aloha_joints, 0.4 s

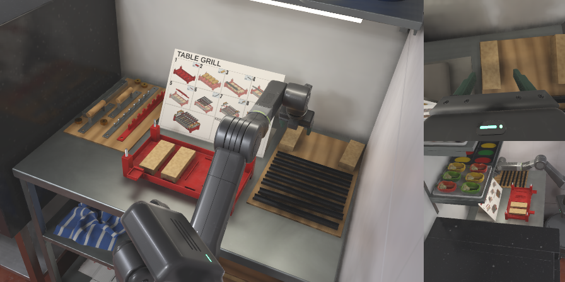R joints 15 55 37 0 58 1, 810 -273 92, 48 -13 -87, -27 -96 0, 85. Torso joints 330. Base. Camera -440 -106 982, 78 8 -62, 15 -99 6
[0.266, 0.962, 0.640, -0.003, 1.015, 0.014, 0.77, 0.330, 0.000, 0.000, 0.000]

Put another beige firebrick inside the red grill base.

[0.262, 1.073, 0.562, -0.014, 0.980, 0.019, 0.77, 0.330, 0.000, 0.000, 0.000]
